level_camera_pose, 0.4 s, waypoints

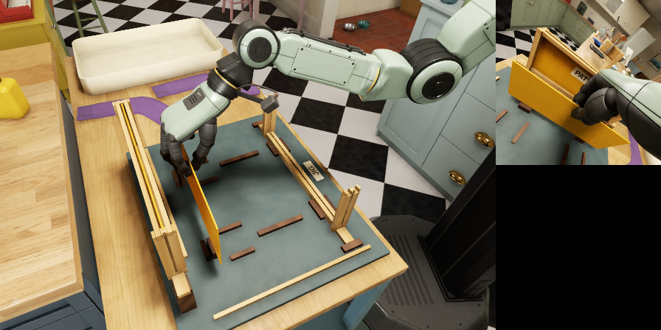R -112 486 458, -10 99 -5, -90 -11 -41, 0, tips 20 48 149, 30 65 150, 9 65 150, -14 48 69. Base. Camera 658, 0 73 69, 100 -1 0
R472622365490599495410489459000t500500500i500500500m500500500r500500500 B500500500

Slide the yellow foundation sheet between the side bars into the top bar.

R475620366t502518493i498492497m499492496r500499500
